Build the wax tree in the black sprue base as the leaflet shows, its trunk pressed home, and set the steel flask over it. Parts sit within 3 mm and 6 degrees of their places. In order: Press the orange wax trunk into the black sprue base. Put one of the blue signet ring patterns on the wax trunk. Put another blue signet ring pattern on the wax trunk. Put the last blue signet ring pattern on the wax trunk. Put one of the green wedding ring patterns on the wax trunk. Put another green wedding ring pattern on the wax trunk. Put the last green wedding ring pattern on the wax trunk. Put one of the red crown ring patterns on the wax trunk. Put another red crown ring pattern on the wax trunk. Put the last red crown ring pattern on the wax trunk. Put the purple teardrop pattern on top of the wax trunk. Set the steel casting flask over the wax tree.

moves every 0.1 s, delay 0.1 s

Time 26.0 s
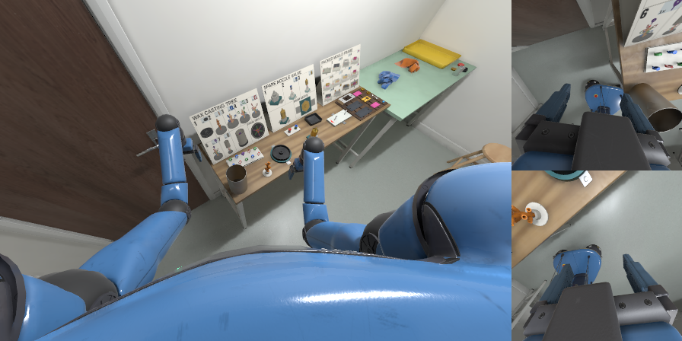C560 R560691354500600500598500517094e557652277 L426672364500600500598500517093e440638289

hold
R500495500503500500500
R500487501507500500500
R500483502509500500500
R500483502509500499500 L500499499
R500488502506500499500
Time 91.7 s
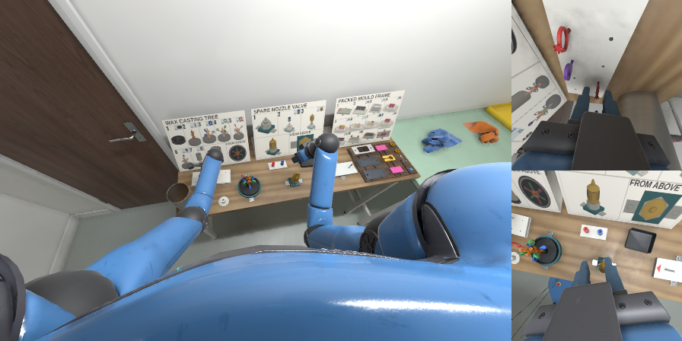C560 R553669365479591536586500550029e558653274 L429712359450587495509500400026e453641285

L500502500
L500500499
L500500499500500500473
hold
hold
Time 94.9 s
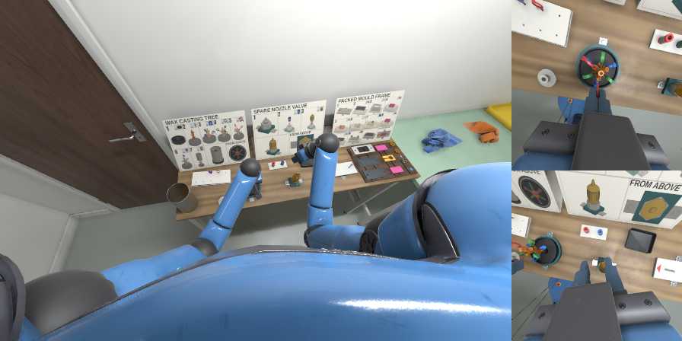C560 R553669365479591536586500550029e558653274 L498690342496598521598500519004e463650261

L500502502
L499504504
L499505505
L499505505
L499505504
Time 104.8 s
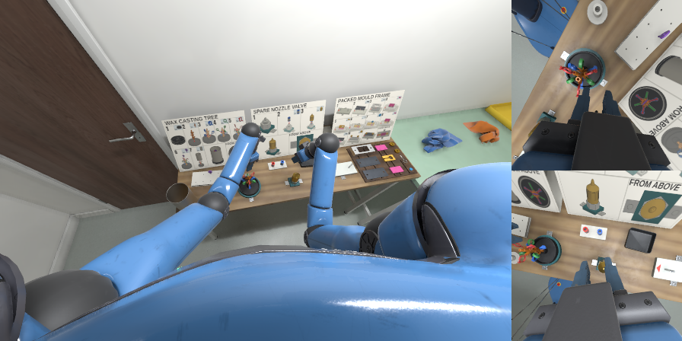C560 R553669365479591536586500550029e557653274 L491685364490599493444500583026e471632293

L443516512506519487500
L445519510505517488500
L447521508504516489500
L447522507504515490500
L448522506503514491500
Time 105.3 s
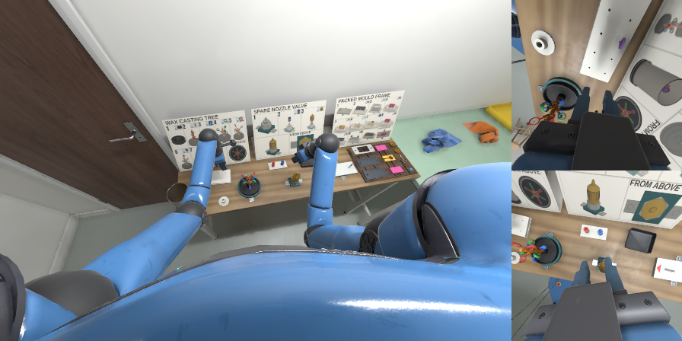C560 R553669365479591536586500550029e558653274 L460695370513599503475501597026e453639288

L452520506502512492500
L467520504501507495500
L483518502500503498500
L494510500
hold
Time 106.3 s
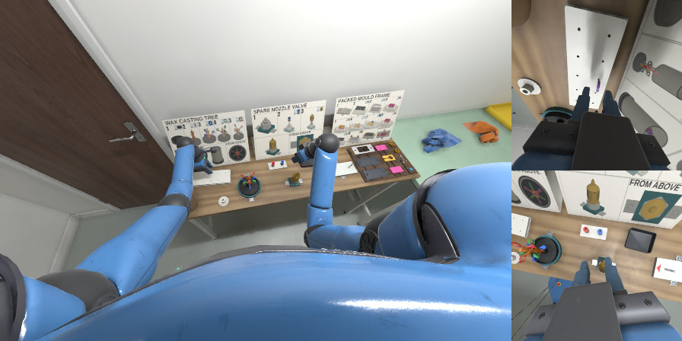C560 R553669365479591536586500550029e558653274 L442709372524597502490500600026e440634293

L500517501
L500510499
hold
hold
L499500500501500500473
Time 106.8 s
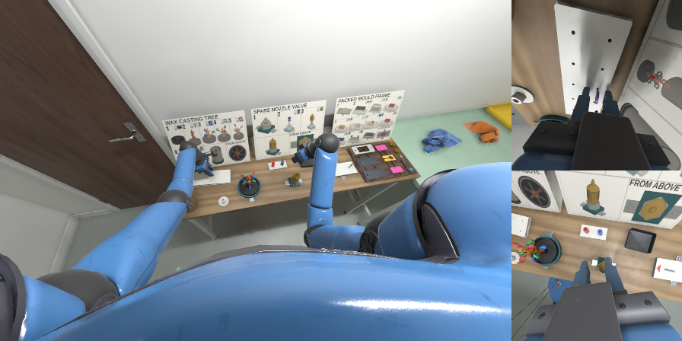C560 R553669365479591536586500550029e558653274 L442714372524597502490500600026e440632295

hold
hold
hold
hold
hold
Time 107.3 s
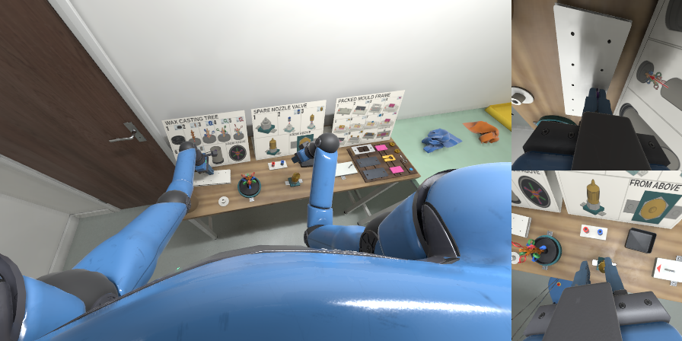C560 R553669365479591536586500550029e558653274 L441715372524597503490500600003e440633295

hold
hold
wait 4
L500488500
L502476499
L512467495499499500500
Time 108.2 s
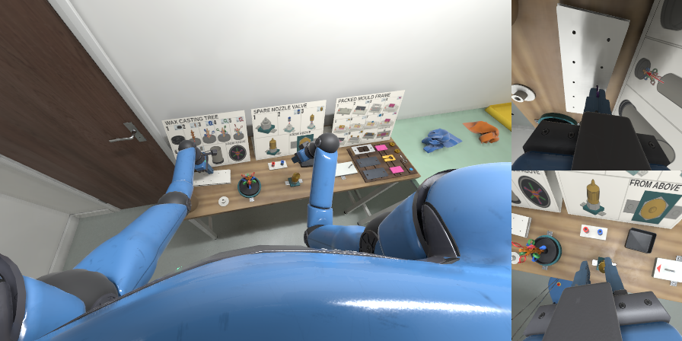C560 R553669365479591536586500550029e558653273 L441711372524597503490499600003e440633294

L525460490
L538461486500499500500
L548466483500498499500
L553469481499497499500
L554471480499497500500
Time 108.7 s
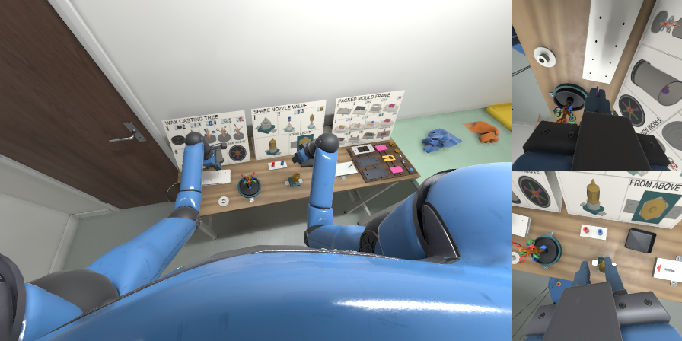C560 R553669365479591536586500550029e558653274 L460691366524597504487499599003e447641284

L555475480499497500500
L555479480499497499500
L555482480500498499500
L551487481500498499500
L535500487
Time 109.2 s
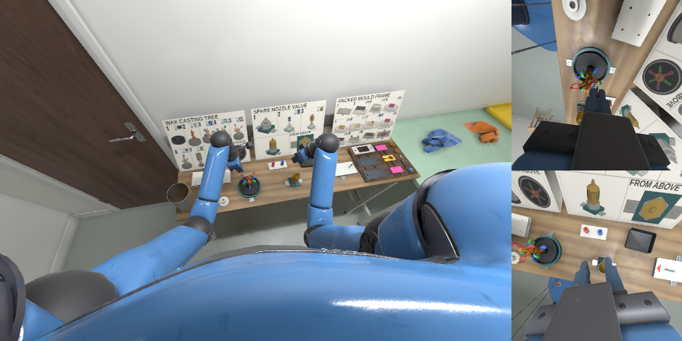C560 R553669365479591536586500550029e558653274 L490679355523597505482499598003e458645277

L519512493
L507511498
L501503500500500500500
hold
hold
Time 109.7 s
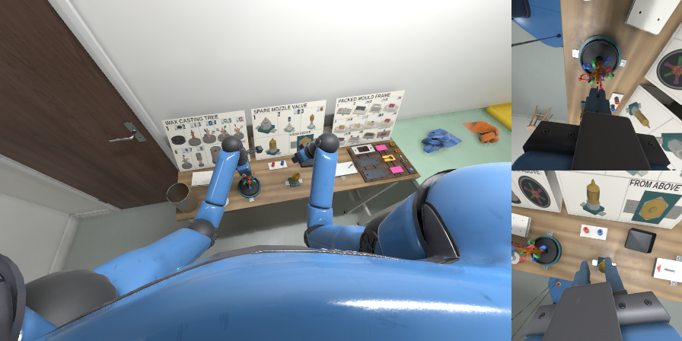C560 R553669365479591536586500550029e558653273 L497682352524597505481500598003e461645275

hold
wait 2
L500500500
hold
hold
L501503500
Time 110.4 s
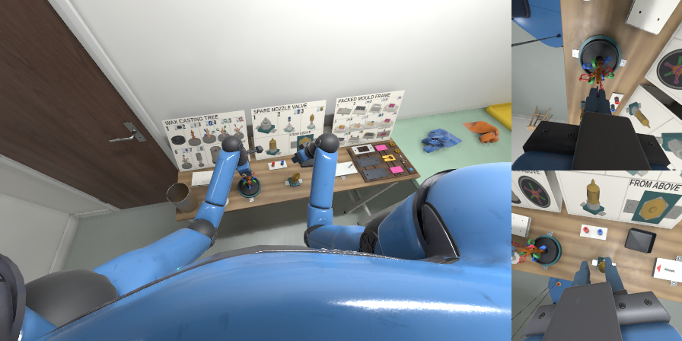C560 R553669365479591536586500550029e558653274 L497682352524597505481500598003e461645275

L502507500
L501508500
L500507500
L500508500
L499510500
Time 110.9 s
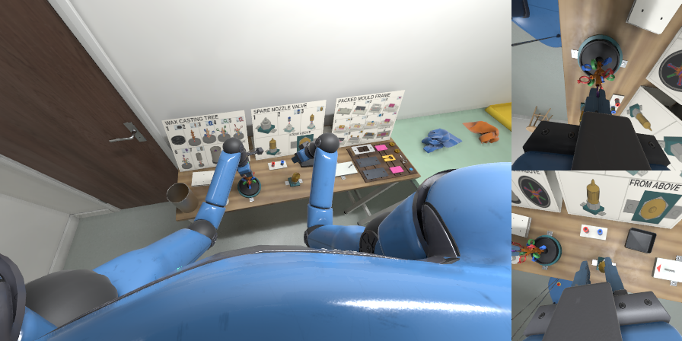C560 R553669365479591536586500550029e558653274 L498685352524597505481500598003e461646275

hold
hold
hold
hold
L499506500
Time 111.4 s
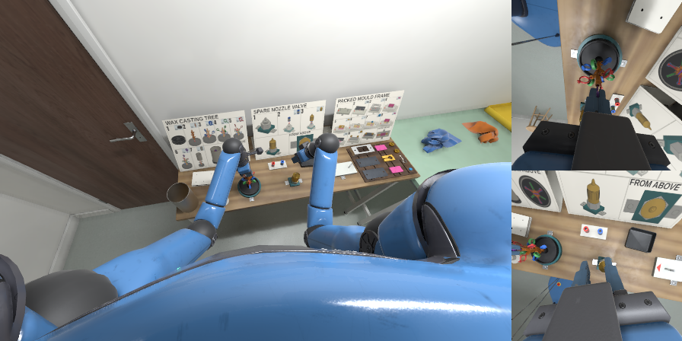C559 R553669366479591536586500550029e558653274 L498685353524597506481499598003e461646276

L500501499
L500496500
L500492500
L500492500
hold
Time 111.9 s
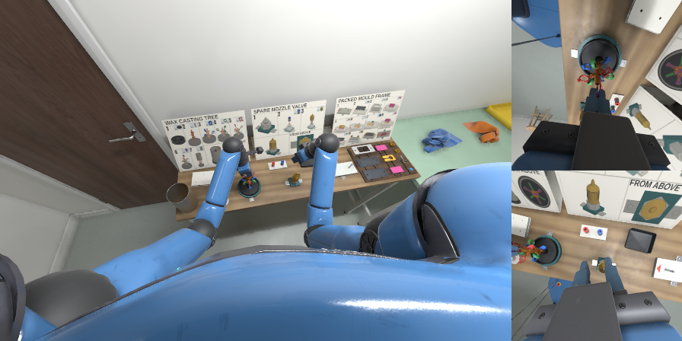C560 R553669365479591536586500550029e558653273 L498683352524597505481500598003e461645275

L500499499
hold
hold
hold
hold
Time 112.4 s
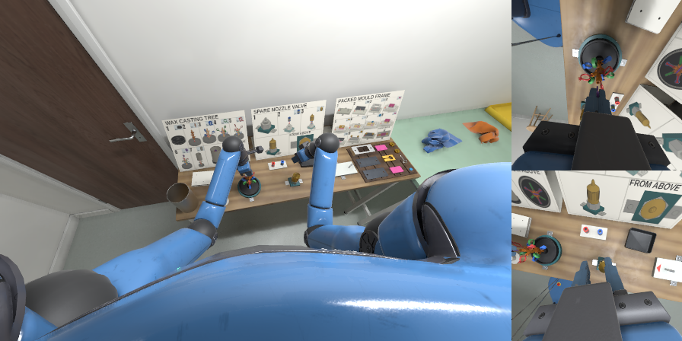C560 R553669365479591536586500550029e558653274 L498682352524597505481500598003e461645275

L499500500
hold
hold
hold
L500504500
